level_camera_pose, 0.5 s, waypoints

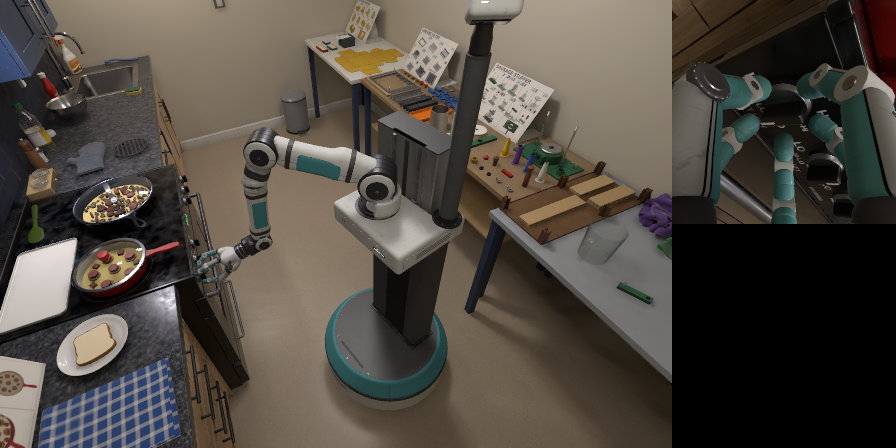R -568 1055 853, -87 31 -38, -43 -13 89, 44, tips 0 -30 146, 29 -10 147, 18 25 147, -18 24 146, -29 -9 147. Base. Camera 1125, -5 70 72, 100 7 0
R358764463413531462457487589044t500500500i500500500m500500500r500500500l500500500 B500500500

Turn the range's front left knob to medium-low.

R377758471413531462457487589074t500485501i514496500m509511500r491512501l485495500
